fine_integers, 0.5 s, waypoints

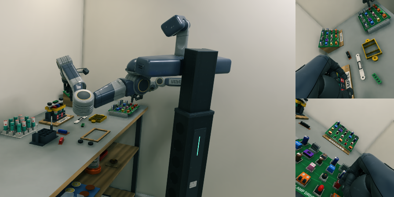R 584 -90 59, 20 31 -93, 67 65 36, 0, tips 21 44 80, 18 47 124, 6 44 75, -10 40 66, -22 38 60. L 407 411 169, -1 0 -100, -82 58 0, 11, tips 15 -28 124, 15 -65 125, 6 -43 74, -10 -40 66, -21 -39 59. Base. Camera -1182 1041 650, 79 -56 -26, -56 -82 9
58432,-9009,5864,11552,27927,5622,0,2084,4430,8018,1773,4671,12420,607,4351,7457,-993,3989,6637,-2179,3847,5996,40709,41053,16851,14396,-27859,-18,1071,1543,-2847,12402,1514,-6530,12543,588,-4308,7364,-967,-3994,6600,-2125,-3899,5923,0,0,0

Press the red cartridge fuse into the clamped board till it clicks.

58633,-8850,4449,11543,27932,5621,0,2085,4457,8029,1733,4712,12386,572,4325,7408,-1044,4028,6638,-2174,3848,5987,40763,41047,16777,14372,-27876,-2,1007,1553,-2851,12402,1564,-6482,12535,572,-4333,7384,-970,-3988,6600,-2130,-3887,5889,1,-3,-4
